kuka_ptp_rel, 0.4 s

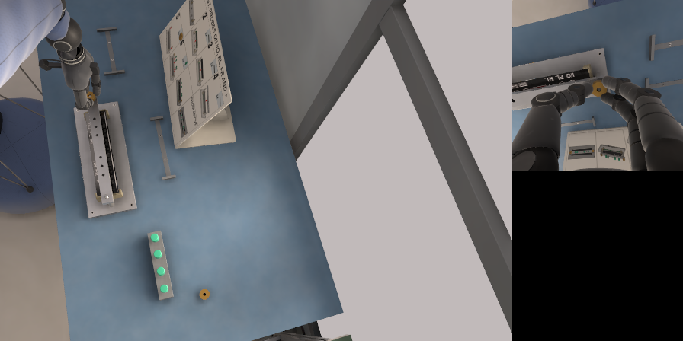R joints 123 31 -120 136 -62 12 96, 531 -114 963, -1 0 -100, -7 100 0, 13, tips 0 -19 175, 15 17 177, -15 16 177. Torso joints 649. Base. Camera 876 -682 2002, 13 36 -93, 99 6 16

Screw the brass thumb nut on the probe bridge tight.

PTP_REL {A1 -0.80, A2 0.65, A3 1.02, A4 0.23, A5 -0.84, A6 -0.22, A7 40.70}
GRIP(0.0)
